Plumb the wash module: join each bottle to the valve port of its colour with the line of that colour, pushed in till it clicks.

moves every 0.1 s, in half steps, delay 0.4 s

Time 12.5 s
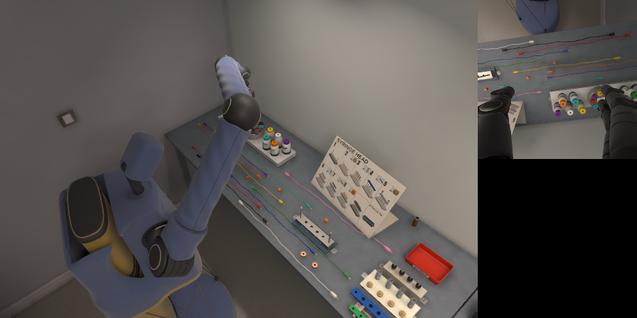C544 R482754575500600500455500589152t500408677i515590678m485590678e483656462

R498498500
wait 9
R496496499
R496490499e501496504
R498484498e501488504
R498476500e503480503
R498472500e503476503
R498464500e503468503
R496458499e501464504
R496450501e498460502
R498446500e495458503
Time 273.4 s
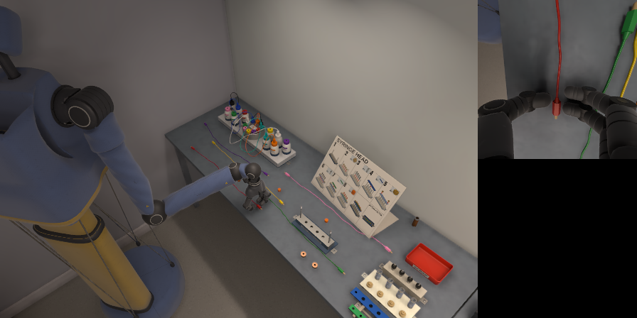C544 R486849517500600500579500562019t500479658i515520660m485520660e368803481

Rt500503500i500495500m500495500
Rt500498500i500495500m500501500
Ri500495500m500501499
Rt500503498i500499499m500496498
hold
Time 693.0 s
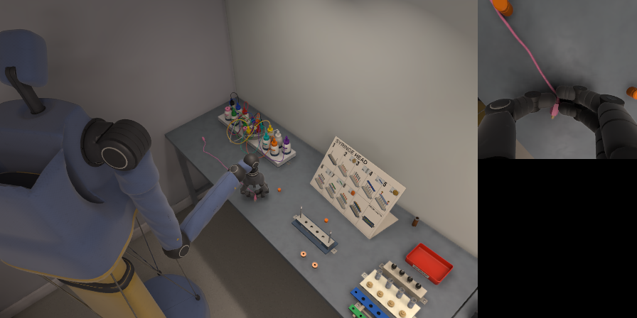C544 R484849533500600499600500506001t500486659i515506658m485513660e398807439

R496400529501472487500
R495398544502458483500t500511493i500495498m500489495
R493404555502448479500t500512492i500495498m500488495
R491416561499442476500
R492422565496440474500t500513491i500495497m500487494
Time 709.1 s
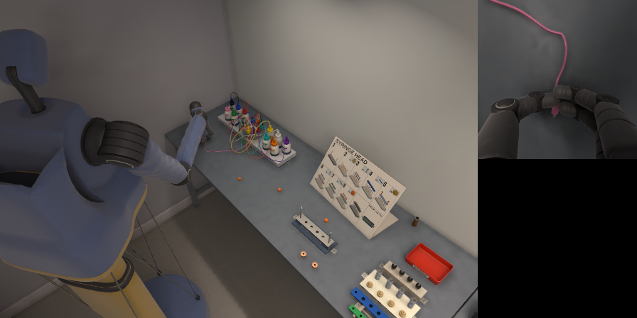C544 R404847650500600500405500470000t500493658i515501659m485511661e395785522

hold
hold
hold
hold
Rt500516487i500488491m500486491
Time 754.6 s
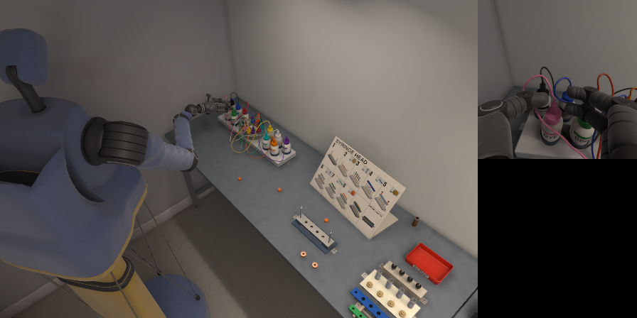C544 R444805690573531560564497423029t500473659i515525660m485525660e407777531

R508496396485496544500e515540425
R512504393485498542500e508534433
R515512388482500541500e505530438
R517516390479500537500e507524445
R519520388479502535500e513518448
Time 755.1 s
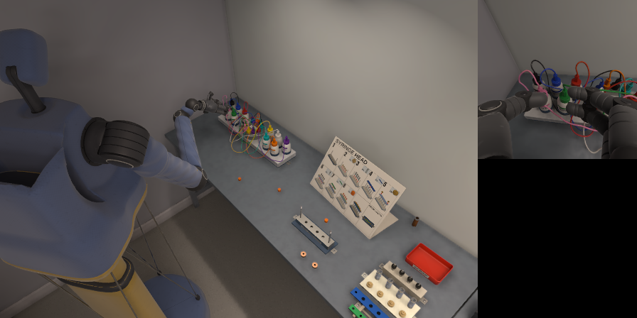C544 R443799667553559561567514428031t500473659i515526660m485526660e415789510

R519524388478502531500e524514450
R521526389478502529500e533510452
R523526389477502527500
R521528389477502525500
R521530389476502522500
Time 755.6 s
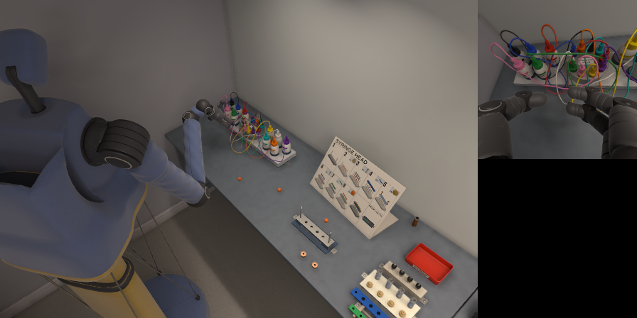C544 R447805637529582549561524425031t500473659i515526660m485526660e419796493

R523532391476500520500
R523536391476500520500
R523536391475500518500
R522538393474498514500
R524544393476498511500
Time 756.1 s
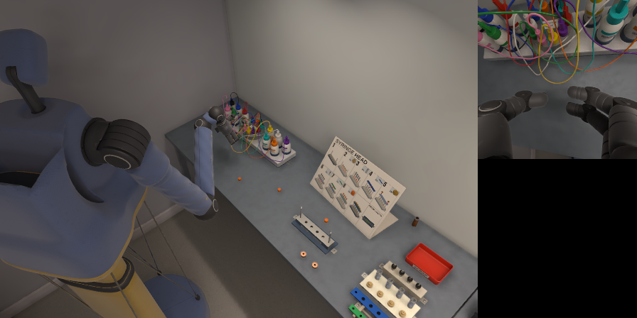C544 R454814604508595530555521419031t500473659i515526660m485526660e430798476

R523546397477498509500e491510439
R519546408478496505500e454520447
R515548425480494500500e454518457
R509546445485492497500e480508465
R507538466491492496500
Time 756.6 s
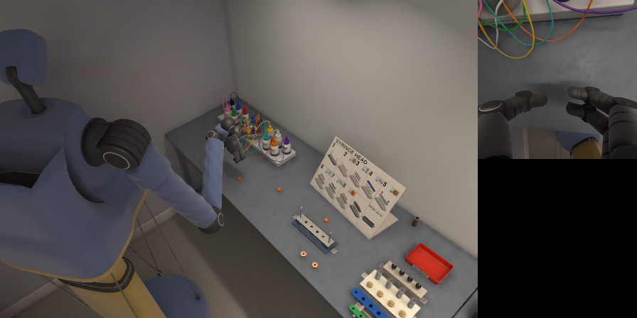C544 R459824578498599513555512417031t500473659i515526660m485526660e434800458

R502530483495494495500
R501518494497496497500
hold
hold
hold
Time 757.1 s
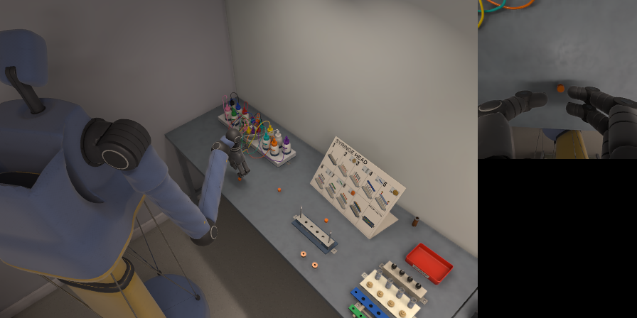C544 R462836565499600501560501420031t500473659i515526660m485526660e428802449

hold
R499516496
R499536494
R499544494
R497540497500500498500
R500530498
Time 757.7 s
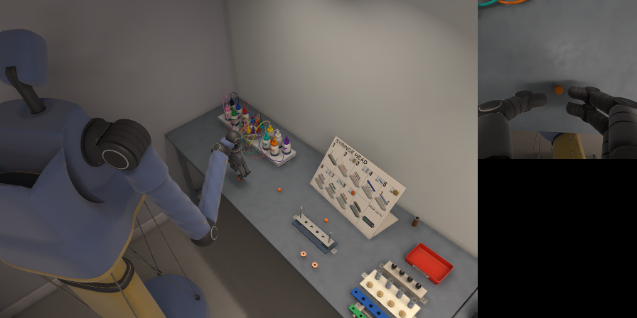C544 R463838564500600500561500421031t500473659i515526660m485526660e427802448

R498516498
R498506498
hold
hold
Rt500506500i500496500m500496500
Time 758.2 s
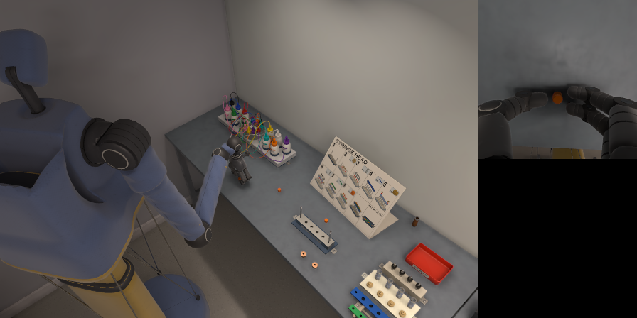C544 R463848564500600500561500421031t500473659i515526660m485526660e421804448

Ri500495500m500495500
Rt500505500i500495500m500495500
Rt500503500i500495500m500495500
Rt500502500i500495500m500495500
Rt500503500i500495500m500495500
Rt500503500i500495500m500495500
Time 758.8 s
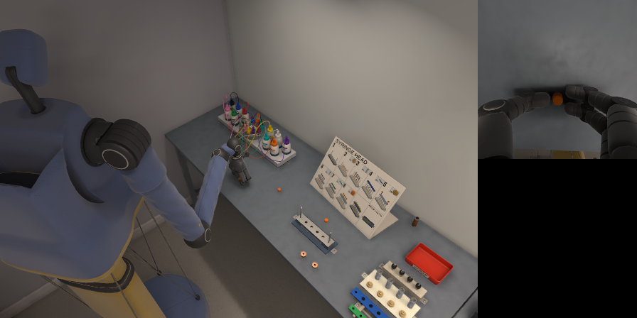C544 R463848564500600500561500421021t500478659i515521660m485521660e421804448

Rt500504500i500495500m500495500
Rt500504500i500495500m500495500
Rt500499500i500495500m500500499
Ri500495500m500500499
Rt500502499i500500499m500498499
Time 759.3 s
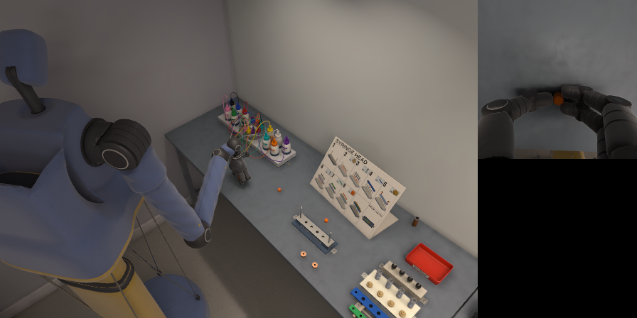C544 R463848564500600500561500421010t500482659i515514660m485515660e421804448

Rt500505498i500499499m500496499
Rt500506497i500499498m500495498
Rt500504498
Ri500497499m500494498
hold
